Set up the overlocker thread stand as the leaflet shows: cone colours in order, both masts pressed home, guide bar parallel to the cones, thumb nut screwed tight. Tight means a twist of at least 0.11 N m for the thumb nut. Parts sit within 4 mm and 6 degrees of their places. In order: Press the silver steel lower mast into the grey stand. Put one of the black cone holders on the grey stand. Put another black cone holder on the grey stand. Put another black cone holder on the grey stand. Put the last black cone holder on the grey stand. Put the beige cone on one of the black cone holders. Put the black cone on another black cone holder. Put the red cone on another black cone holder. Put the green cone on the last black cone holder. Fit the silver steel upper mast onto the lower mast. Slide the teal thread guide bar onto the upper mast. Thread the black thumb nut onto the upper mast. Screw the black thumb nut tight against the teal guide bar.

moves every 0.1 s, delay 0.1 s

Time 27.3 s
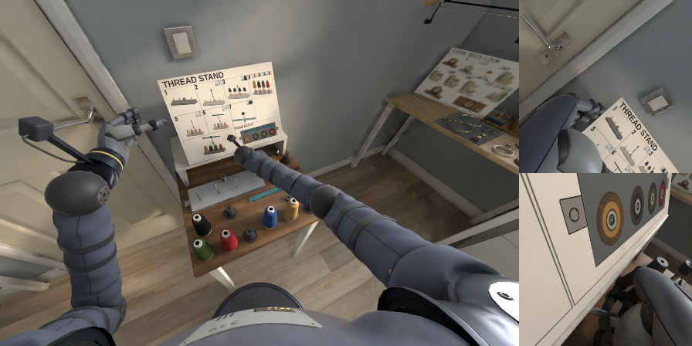C551 R495653386480596522575500566000t518535606i519554608m507545563r490542556l478542551e546601305 L431561342555503584583489446096t515512623i521394624m504394625r487393622l472396602e412625246

R509490490
R511490489
R511490488
R511491488
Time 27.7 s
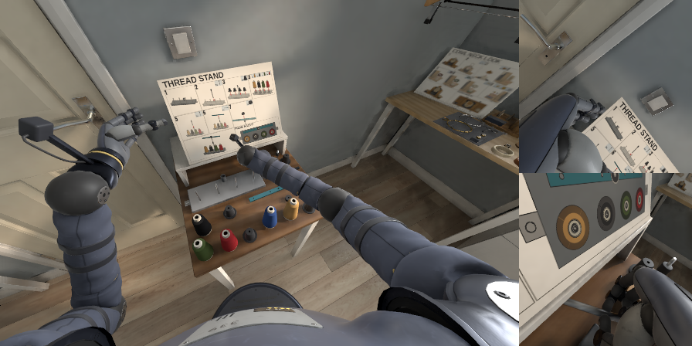C551 R498649382480596522575500566000t518535606i519554608m507545563r490542556l478542551e553603304 L431561342555503584583489446096t515512623i521394624m504394625r487393622l472396602e412625246

R511493489
R507496493
hold
hold
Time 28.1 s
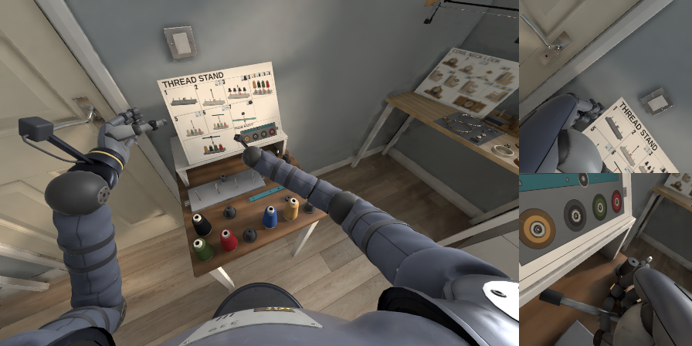C551 R502646378480595522575500566000t518535606i519554608m507545563r490542556l478542551e559605303 L431561342555503584583489446096t515512623i521394624m504394625r487393622l472396602e412625247

hold
R503496494
R507492487
R510490484
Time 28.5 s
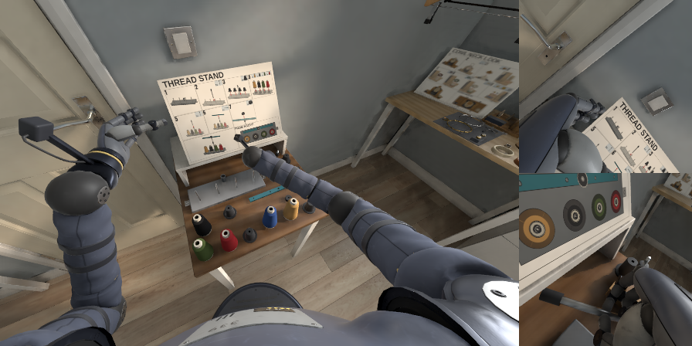C551 R503645377480596522575500566000t518535606i519554608m507545563r490542556l478542551e560605302 L431561342555503584583489446096t515512623i521394624m504394625r487393622l472396602e412625246

R509491484
R509492485e514501498
R507493487t502509496r500501500
R505495492t502510495i501491495
